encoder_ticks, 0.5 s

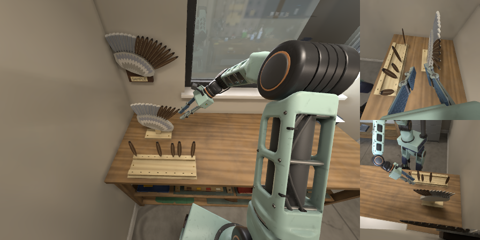R joints -15 35 7 89 42 65 -134, 469 361 277, -26 61 -75, 76 61 24, 30. Torso joints 424. Base. Head 24 45. Camera -6 167 737, 65 29 -71, 41 -91 0
1872,2445,2127,3055,2528,2790,528,30,424,0,0,2048,2320,2559

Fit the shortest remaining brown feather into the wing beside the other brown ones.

1694,2296,2065,3213,2362,2656,833,30,424,0,0,2048,2319,2559
